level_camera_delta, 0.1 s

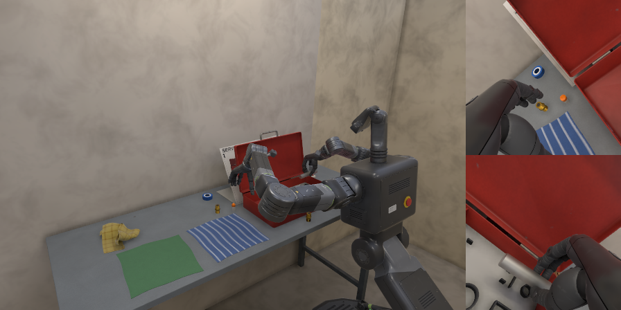R 396 661 1549, -8 99 11, -62 -14 77, 15, tips 16 31 125, 24 61 126, 7 61 125, -10 43 56, -22 42 51. L 45 611 1269, 0 100 0, 54 0 -84, 96, tips 15 12 123, 21 -106 124, 4 -106 125, -13 -107 122, -28 -104 102. Base. Camera 782, 0 34 94, 100 1 0

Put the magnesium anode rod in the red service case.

R490503496500501500486t502523491i498489496m498490496r500500500l501499501 L500500500500500500500 B500500500
